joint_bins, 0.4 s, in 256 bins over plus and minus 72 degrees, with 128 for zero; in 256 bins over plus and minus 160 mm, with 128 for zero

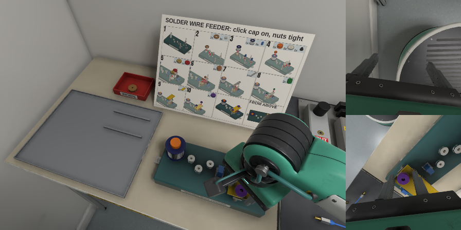R joints 71 67 -77 131 -99 91 107, 423 -289 968, 0 0 -100, 69 73 0, 40. L joints -32 8 -10 85 0 -43 1, 185 246 433, 16 -1 -99, -20 -98 -2, 110. Torso joints 667. Camera 262 -185 1434, 58 16 -80, 22 -97 -3

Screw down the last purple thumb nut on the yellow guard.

131 128 130 128 132 131 128 186 128 128 128 128 128 128 128 255 128
